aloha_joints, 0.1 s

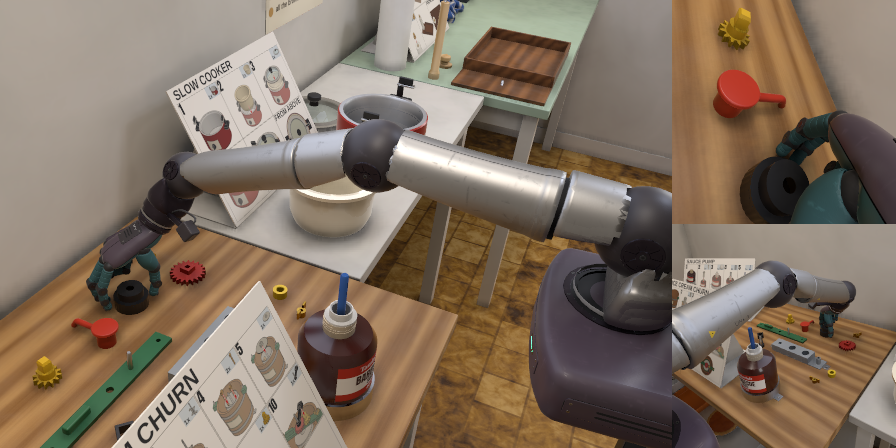R joints 4 87 -9 25 49 50 -73, 803 21 20, 0 0 -100, 72 69 0, 64, tips 15 8 124, 24 87 126, 6 86 125, -10 40 66, -22 39 60. Torso joints 731. Base. Camera 250 776 795, 21 -80 -56, -95 -30 7
[0.067, 1.526, -0.162, 0.441, 0.849, 0.867, -1.270, 0.66, 0.015, 0.008, 0.124, 0.024, 0.087, 0.126, 0.006, 0.086, 0.125, -0.010, 0.040, 0.066, -0.022, 0.039, 0.060, 0.731, 0.000, 0.000, 0.000]

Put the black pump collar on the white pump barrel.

[0.067, 1.526, -0.163, 0.441, 0.849, 0.868, -1.270, 0.59, 0.015, 0.012, 0.124, 0.024, 0.083, 0.126, 0.006, 0.081, 0.125, -0.010, 0.040, 0.067, -0.021, 0.039, 0.060, 0.731, 0.000, 0.000, 0.000]
